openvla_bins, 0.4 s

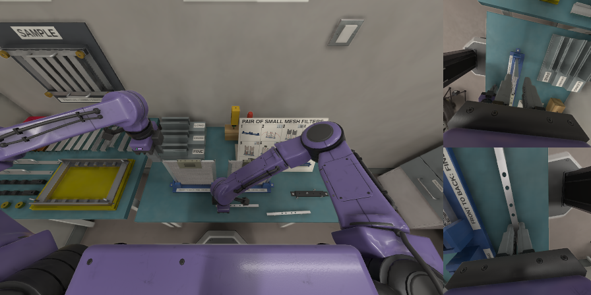R 7 272 690, 0 57 82, 0 82 -57, 10. L -227 26 524, 0 58 82, 0 -82 58, 26. Base. Head 0 55. Camera 1455, 0 -57 -82

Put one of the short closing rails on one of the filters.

129 94 79 114 128 128 0 128 128 128 128 128 128 70 128 128 128 128 128
